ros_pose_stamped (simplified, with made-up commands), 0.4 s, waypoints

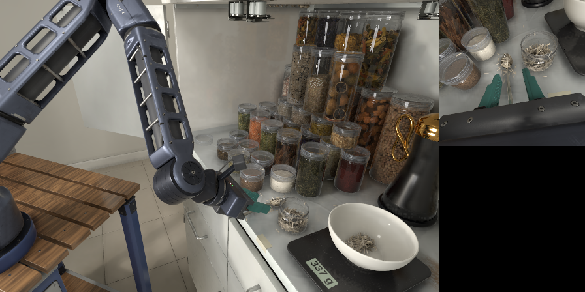R 721 209 40, 58 61 -54, 72 -69 0, 39. Camera 818 -293 453, -33 83 -46, 93 37 0
pose: {position: {x: 0.7213, y: 0.2086, z: 0.0395}, orientation: {x: -0.806, y: -0.344, z: -0.443, w: 0.189}}
gripper: {position: 0.0388}

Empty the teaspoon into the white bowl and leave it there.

pose: {position: {x: 0.7129, y: 0.2180, z: 0.0168}, orientation: {x: -0.811, y: -0.337, z: -0.442, w: 0.184}}
gripper: {position: 0.0220}
